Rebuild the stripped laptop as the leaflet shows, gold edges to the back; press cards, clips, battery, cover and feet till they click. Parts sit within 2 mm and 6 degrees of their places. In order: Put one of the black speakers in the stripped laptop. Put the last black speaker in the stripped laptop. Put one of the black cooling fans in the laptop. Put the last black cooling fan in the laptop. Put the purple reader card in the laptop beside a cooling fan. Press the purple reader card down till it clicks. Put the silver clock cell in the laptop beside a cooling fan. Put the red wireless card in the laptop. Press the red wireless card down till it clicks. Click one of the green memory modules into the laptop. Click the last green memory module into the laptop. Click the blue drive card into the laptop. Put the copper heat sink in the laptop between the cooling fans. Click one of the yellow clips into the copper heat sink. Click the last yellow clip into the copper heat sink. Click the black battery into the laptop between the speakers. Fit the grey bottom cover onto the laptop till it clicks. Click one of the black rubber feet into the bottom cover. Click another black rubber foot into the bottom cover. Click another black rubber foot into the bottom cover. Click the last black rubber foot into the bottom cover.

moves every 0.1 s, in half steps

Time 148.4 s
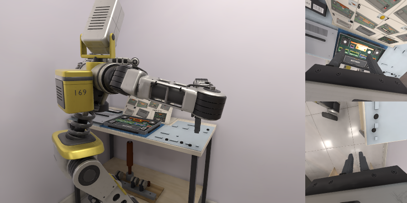C511 R554573448500600500540500591018e540523377 L466549583500600500595500469066e395492570

L417560586499440502500
L420560585500440500500
L420560585502440501500
L417560586502440501500
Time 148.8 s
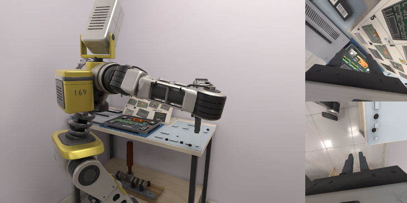C511 R554573448500600500540500591018e540523377 L450561599500600499600500508066e384501569

L417558586502440501500
L417560586500440500500
L418560584500440500500
L420560585502442501500
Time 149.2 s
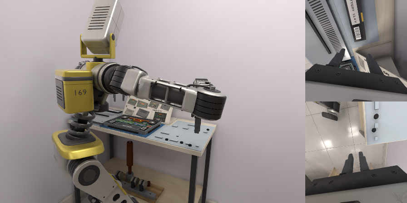C511 R554573448500600500540500591018e540523377 L430575620500600499583500556066e381506568

L427556579502444501500
L437554568502450501500
L458548548502466501500
L478536528502482501500
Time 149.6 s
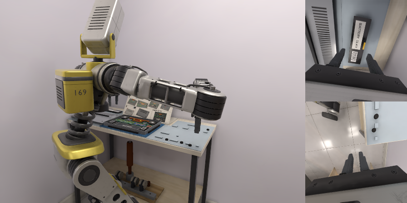C511 R554573448500600500540500591018e540523377 L415587634500600500558501582066e388511571

L493520512501492498500
L499508504
hold
L502500501
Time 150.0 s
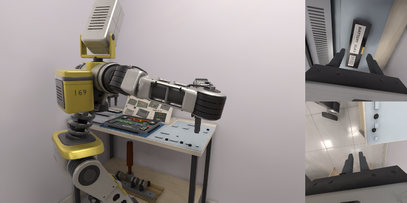C511 R554573448500600500540500591018e540523377 L414590636500600500555500584066e390513571

hold
hold
hold
L500516500
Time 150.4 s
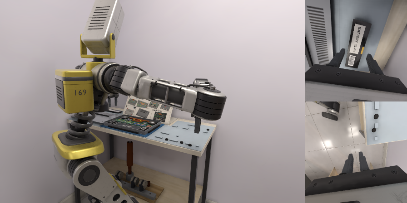C511 R554573448500600500540500591018e540523377 L414590636500600500555500584066e391513571

L500532500
L502538501
L502534501
L500528500
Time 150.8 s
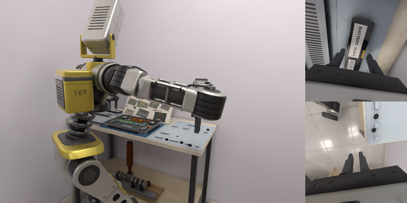C511 R554573448500600500540500591018e540523377 L414597636500600500555500584066e394516572

L500520500
L500510500
L500504500
hold
hold
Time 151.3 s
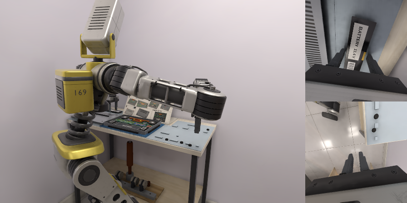C511 R554573448500600500540500591018e540523377 L415600636500600500555500584066e395518572

L500500500500500500481
hold
hold
hold
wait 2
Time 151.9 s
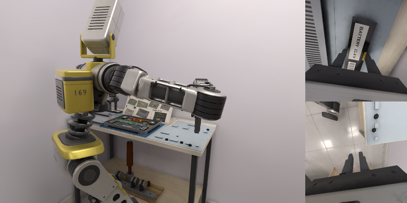C511 R554573448500600500540500591018e540523377 L415600636500600500555500584056e395518572

L500482500
L501460498
L502436484
L504424463500498500500
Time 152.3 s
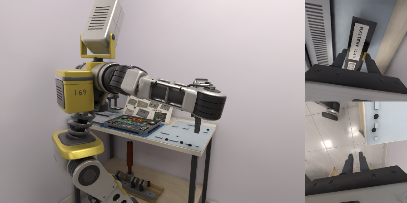C511 R554573448500600500540500591018e540523377 L415592635500600500555500584056e390513571

L508444435
L512472413499498502500
L522490399497498501500
L534494389498496499500
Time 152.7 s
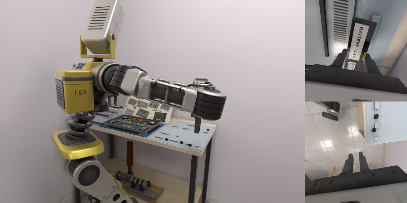C511 R554573448500600500540500591018e540523377 L418585617500600500554500584056e372510565

L545498382
L552500383498498499500
L556500384
L559500386498498499500
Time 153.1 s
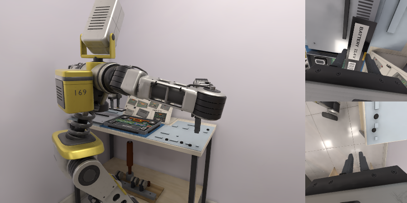C511 R554573448500600500540500591018e540523377 L430584590500600500552500586056e366512561

L561500386498496499500
L561500386
L560500388497498501500e544488524
Re500500500 L559500388e561482530
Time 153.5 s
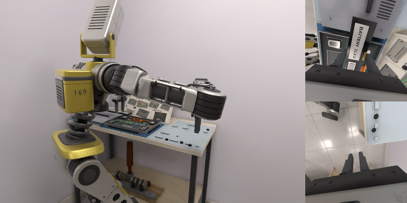C511 R554573448500600500540500591018e540523377 L443584566500600500550500587056e372511565

L559500388498498499500e574480531
L560500388e591482531
L556508393498496499500e603490527
L550518404e606498520
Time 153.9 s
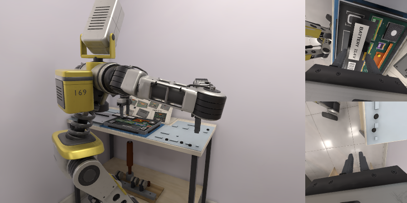C511 R554573448500600500540500591018e540523377 L456586543500600500548500588056e391507571

L538528429e590502511
L522534459
L508530484
L502514494
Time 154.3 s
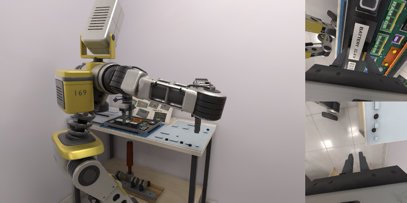C511 R554573448500600500540500592018e540523377 L460592535500600499548501588056e405509573

hold
hold
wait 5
L502508501501500498500
L504516501504500495500
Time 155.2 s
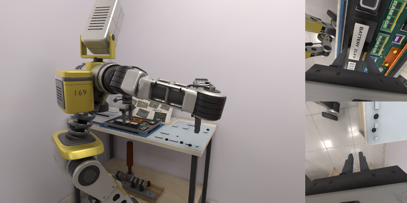C511 R554573448500600500540500591018e540523377 L460593535501600499548500588056e405509573

L504518501504500495500
L503516499
L500512500
L498510499
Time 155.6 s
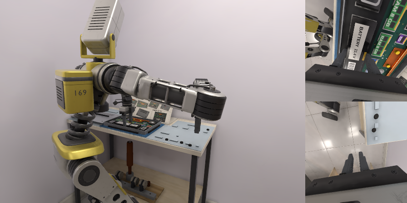C511 R554573448500600500540500591018e540523377 L461596535503600501548498588056e406511573

L500506500
L500504500501500498500
L500500500
L496500499
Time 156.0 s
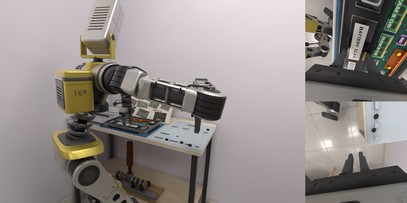C511 R554573448500600500540500591018e540523377 L460597535503600501548498588056e406512573

L498502499499500502500
L498504499496500505500
L500508500
L500512500
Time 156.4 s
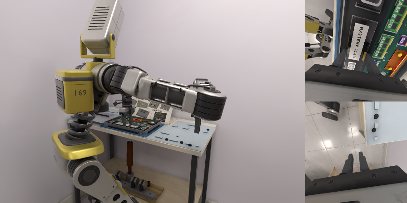C511 R554573448500600500540500591018e540523377 L460598535501600500548500588056e407512573

L500516500
L500522500
hold
hold
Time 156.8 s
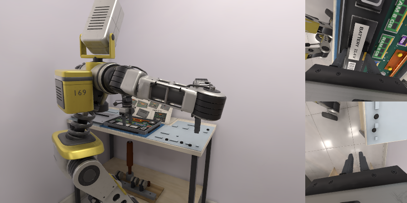C511 R553573448500600500540500592018e540523377 L460598535501600500548500588056e407512573

hold
L500510500
L500502500499500502510
L500500500499500502507
hold
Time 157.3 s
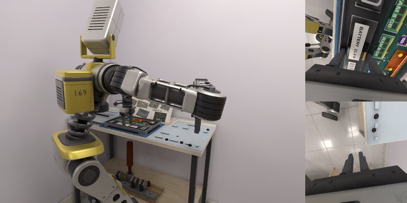C511 R554573448500600500540500591018e540524377 L460598535500600500548500588063e407512573

hold
L500496500
L500480500
L497460503500500500460
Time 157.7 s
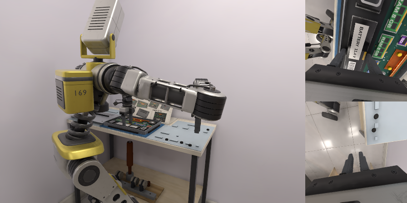C511 R554573448500600500540500591018e540523377 L460596535500600499548500588063e406511573

L479448522
L458448542
L434468565e379490481
L418488580
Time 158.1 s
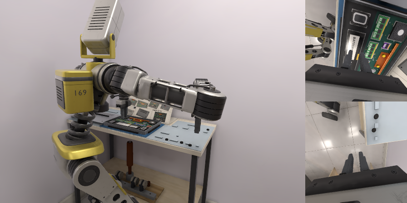C511 R554573448500600500540500591018e540523377 L454587541501600500548500588023e389508571

L412500584
L411502586
L410502588
L410500588
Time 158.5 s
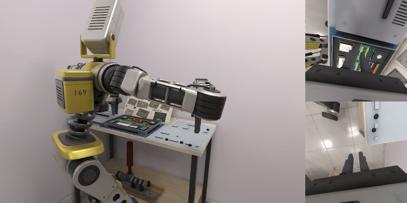C511 R554573448500600500540500591018e540523377 L435586559501600499548500588023e362514558

L410500588e431526439
L410502588e447524447
L412502588e461520457
L412502588
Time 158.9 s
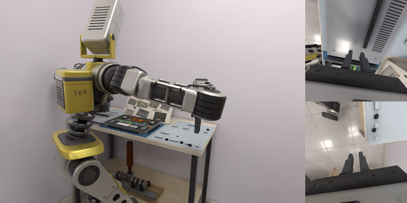C511 R554573448500600500540500591018e540523377 L415586578501600499548500588023e350519546

L419502582
L428504571
L448506551
L468508533502502501500
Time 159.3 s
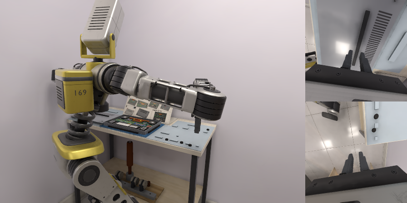C511 R554573448500600500540500591018e540523377 L398587594501600499548501588023e348519544

L486504518
L495502507
hold
hold
hold
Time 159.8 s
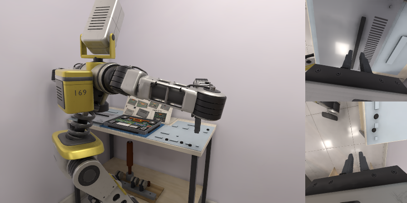C511 R554573448500600500540500591018e540523377 L395588597501600500549500587023e348518544

L499516502e502508501
L499532502500498500500
L499538502
L500536500500498500500
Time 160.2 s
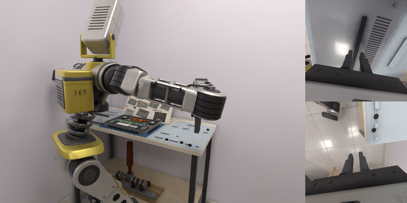C511 R554573448500600500540500591018e540523377 L395593597500600500548500588023e349519545

L500528500
L500518500
L500510500
L500504500
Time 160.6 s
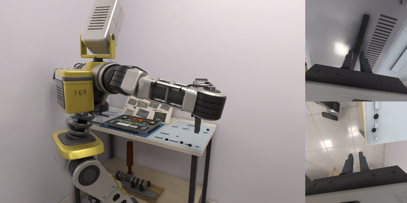C511 R554573448500600500540500591018e540523377 L395598597500600500547500588023e350518546

L500502500
L500500500500500500484
hold
L500500500
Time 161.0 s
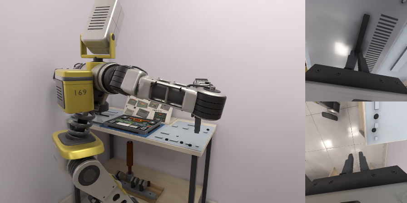C511 R554573448500600500540500591018e540523377 L395598597500600500547500588012e350518546

hold
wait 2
L500482500
L500460500
L511436494
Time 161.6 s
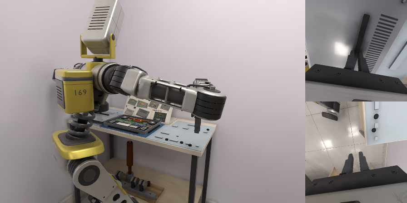C511 R554573448500600500540500591018e540523377 L395594597501600500547500588013e349518545

L525424486e493504491
L547438473e503504503
L568460462e516498519
L579480456499500502500e523490528
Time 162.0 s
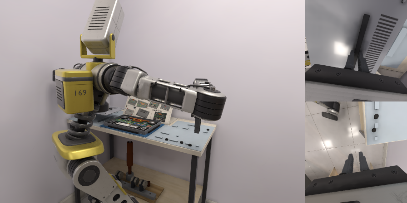C511 R554573448500600500540500591018e540523377 L405582592500600500547500588013e349519546

L583492453e531486536
L583500451
L585500451
L585498451
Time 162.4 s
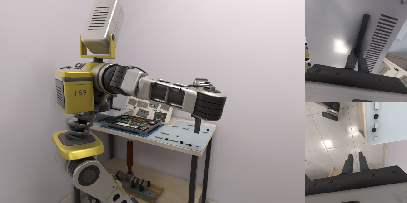C511 R554573448500600500540500591018e540523377 L423581582500600500547500588013e357515554

L583500451
L583500453
L585498453
L585498451e581474540
